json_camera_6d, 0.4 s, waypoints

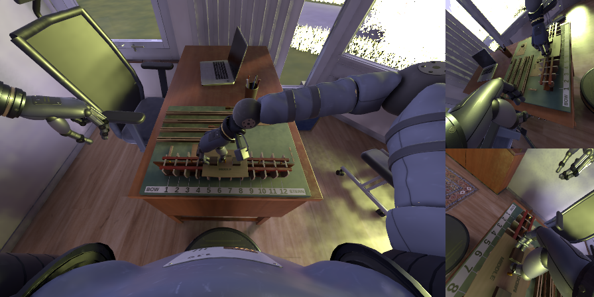R -31 40 521, 6 57 82, -100 2 6, 33, tips 14 22 125, 23 70 126, 6 71 126, -10 43 56, -22 42 51. L -350 -32 408, 0 58 82, -77 52 -37, 20, tips 15 -29 125, 24 -64 126, 6 -64 126, -10 -40 66, -22 -39 60. Base. Head 0 54. Camera 568, 0 -58 -82
{"right": {"position": [-0.031, 0.040, 0.521], "rotation": [-0.019, 0.823, -0.567, -0.998, 0.020, 0.062], "gripper": 0.033, "thumb": [0.014, 0.022, 0.125], "index": [0.023, 0.070, 0.126], "middle": [0.006, 0.071, 0.126], "ring": [-0.010, 0.043, 0.056], "little": [-0.022, 0.042, 0.051]}, "left": {"position": [-0.350, -0.032, 0.408], "rotation": [0.633, 0.632, -0.447, -0.774, 0.516, -0.366], "gripper": 0.020, "thumb": [0.015, -0.029, 0.125], "index": [0.024, -0.064, 0.126], "middle": [0.006, -0.064, 0.126], "ring": [-0.010, -0.040, 0.066], "little": [-0.022, -0.039, 0.060]}, "base": [0.000, 0.000, 0.000], "head": [0.001, 0.950]}

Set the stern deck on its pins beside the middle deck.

{"right": {"position": [-0.004, -0.006, 0.515], "rotation": [-0.027, 0.843, -0.538, -0.998, 0.007, 0.061], "gripper": 0.040, "thumb": [0.015, 0.019, 0.125], "index": [0.023, 0.074, 0.125], "middle": [0.006, 0.076, 0.126], "ring": [-0.010, 0.041, 0.062], "little": [-0.022, 0.041, 0.057]}, "left": {"position": [-0.351, -0.032, 0.408], "rotation": [0.633, 0.632, -0.447, -0.774, 0.516, -0.366], "gripper": 0.021, "thumb": [0.015, -0.029, 0.125], "index": [0.024, -0.065, 0.126], "middle": [0.006, -0.064, 0.126], "ring": [-0.010, -0.040, 0.065], "little": [-0.021, -0.039, 0.059]}, "base": [0.000, 0.000, 0.000], "head": [0.001, 0.949]}
